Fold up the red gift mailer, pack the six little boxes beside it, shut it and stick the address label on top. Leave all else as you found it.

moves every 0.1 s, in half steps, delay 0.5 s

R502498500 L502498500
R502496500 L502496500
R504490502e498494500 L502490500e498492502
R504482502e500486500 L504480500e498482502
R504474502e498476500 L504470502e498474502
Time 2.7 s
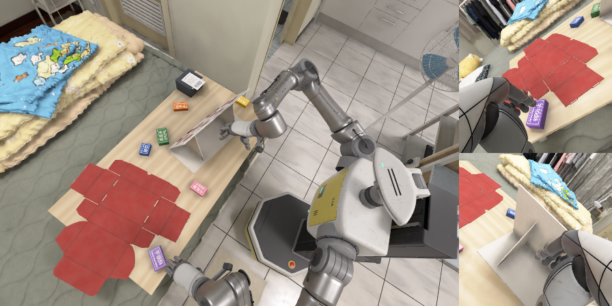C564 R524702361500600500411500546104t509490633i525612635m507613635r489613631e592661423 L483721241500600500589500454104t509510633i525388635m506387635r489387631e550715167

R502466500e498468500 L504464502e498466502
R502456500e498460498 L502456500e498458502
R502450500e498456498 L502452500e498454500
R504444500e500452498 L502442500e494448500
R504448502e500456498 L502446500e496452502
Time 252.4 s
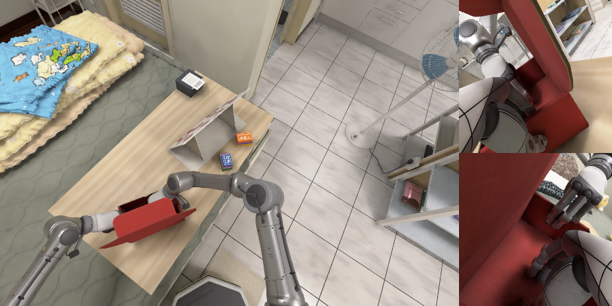C564 R448753296501600495407499464031t515527634i526575635m506574634r489544570e541660292 L414745277520598503409519464005t517459633i525438635m506439634r489454560e364688186

R515512469 L507498474t501482493
R509520484 Lt501482494
R506522494500500498500 Lt501482493
Lt501482493i499512495
Lt501482493
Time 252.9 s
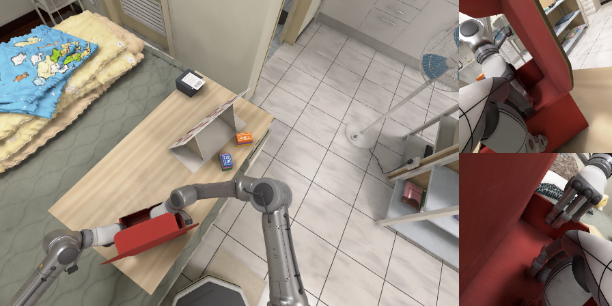C564 R451753284501600495406500467033t515526634i526576635m506575634r489544570e545655291 L417745267520598502408519467005t517459633i524438635m507439634r489454560e360686177

R506520496498500500500 Lt501482493
Lt501482493
Lt501482493
Lt501484494i498510496m499507496
L502492496500496502500t500493498i499504499m500503499
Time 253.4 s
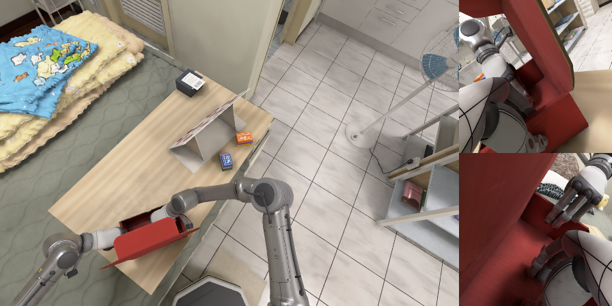C564 R452753282502600496406500467033t515526634i526575635m506575634r489544570e544654291 L417746265520598502408520467005t517459633i526438635m507439634r489454560e359687177

L502486492498490504500t500501500i500499500m501500500
L502482492498490506500m500499500
L502480494496496508500i500499500
L504472498496500508500t500501500m499500499
L502456502496500510500t500502500i500498500m500499499
L502442500496500510500t499507500i500494499m500495499r500501502
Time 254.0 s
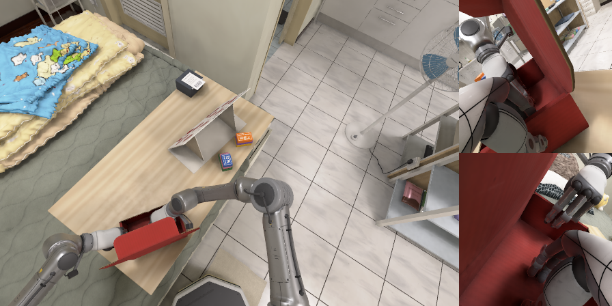C564 R452753282502600495406500467033t515526634i526575635m507575634r489544570e545655291 L417745265519598502409518464007t517461634i526438635m507438635r489454560e359685176

L502434500496500508500t498510500i500491500m500489500r500501506e500452514
L504452500498500506500t498511500i500489500m500488501r500501507e500464510
L502478502m500492501r500501506
Lt499504500r500501505
Lr501501504
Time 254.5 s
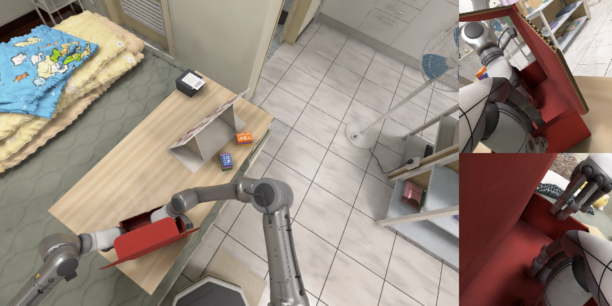C564 R452753282502600495406500467033t515526634i526575635m506575634r489544570e544655291 L417736264511599499408510461013t516463634i526434635m507435634r489454560e358678177

hold
hold
L502500500
L502502500
hold
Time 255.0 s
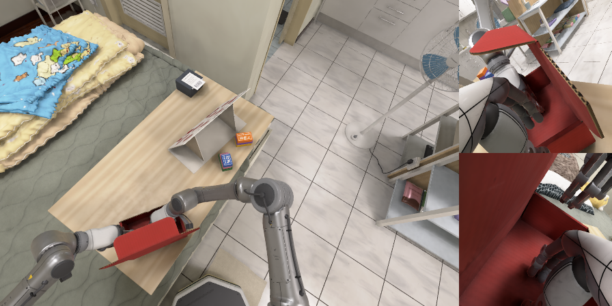C564 R452753282502600495406500467033t515526634i526575635m506575634r489544570e545655291 L417729264508600498408507461035t515474634i526423635m507423635r489456570e358673178

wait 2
L490490496498506488500
L478482491499512476500
L470476489497514468500
L472478489497514468500
L472476491497514468500
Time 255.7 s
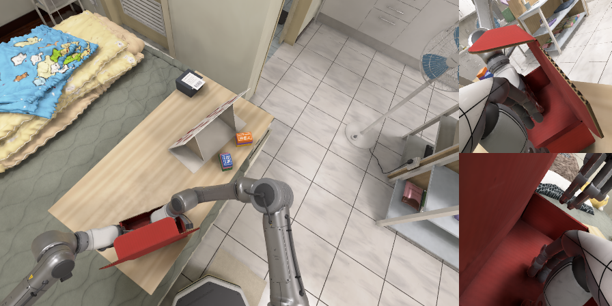C564 R452753282502600495406500467033t515526634i526575635m506575634r489544570e545655291 L418730264509600498408507461035t514475634i526423635m507423635r490456571e358673178

L474478491497514468500
L474478491497514466500
L478476489497514468500
L500470486497512472500
L527466479499510480500e502504502
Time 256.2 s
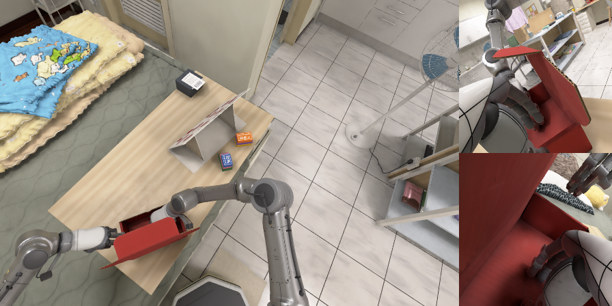C564 R452753282501600495406500467033t515526634i526575635m507575634r489544570e545655291 L411723262535594494409532472035t514475634i526423635m507423635r490456571e357679176

L551468464500508490500e493492482
L562472450502504500500
L554484438508504508500
L540494435514506514500
L528502443511504520500
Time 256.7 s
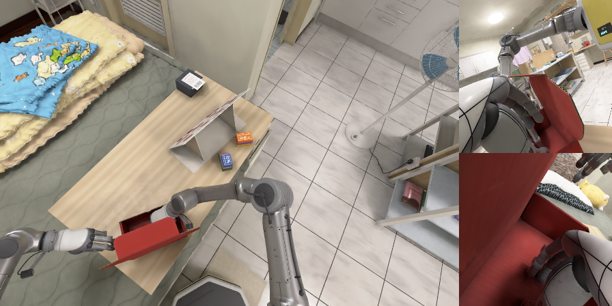C564 R452753282502600495406500467033t515526634i526575635m506575634r489544570e545655291 L411717258554583489417551480035t514475634i526423635m507423635r490456571e359684176

L522508455505500524500
L519508461503498526500e493464478
L519510463503498526500e493460478
L519514467499500526500
L517518471497500524500
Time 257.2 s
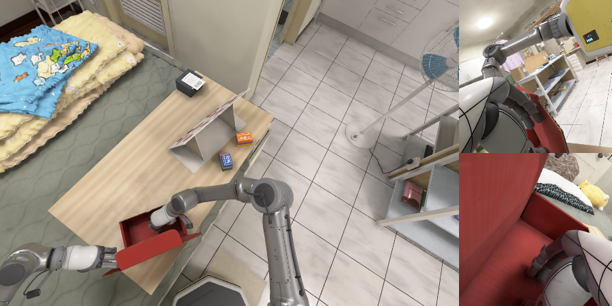C564 R452753282502600495406500467033t515526634i526575635m506575634r489544570e545655291 L422713244546589493412545487035t514475634i525424635m507423635r490456571e354679165

L517520473497500524500
L517522473497500524500
L519528473497502524500
L517534473495502522500
L513528480498500514500
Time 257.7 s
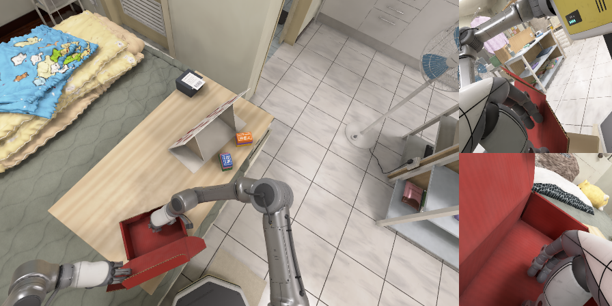C564 R452753282502600495406500467033t515526634i526575635m506575634r489544570e544655291 L426717235525597495404524487035t514475634i525423635m507423635r490456571e353671160

R506514496 L504512492500500502500
R504478500498494500500 L491482516502500486500
R500438506498488500500 L479458535503500472500i501501500
R500402512500490500500t500499500i500501500r500500502 L472452547503500466500i501501501
R504390512m500501500 L472458551503502464500
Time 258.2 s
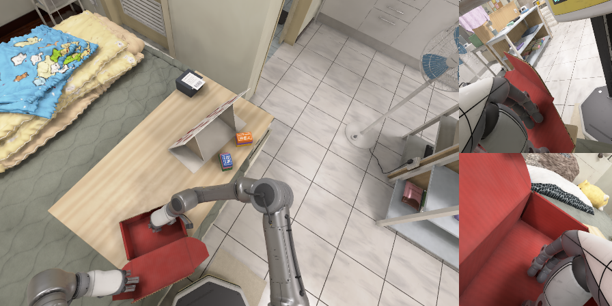C564 R452753282501600495406500467033t515526634i526575635m507575634r489544570e544655291 L429724229507599492401506486036t514475634i525423635m507423635r490456571e353668160

R508390512 L472466559503502464500i499500500e509536534
R508400514 L470468569503502466500e512536546
R506436510 L467470581499502472500e520532569
R504474502 L467474583495502480500e525528581
L478484557496502488500e520516559
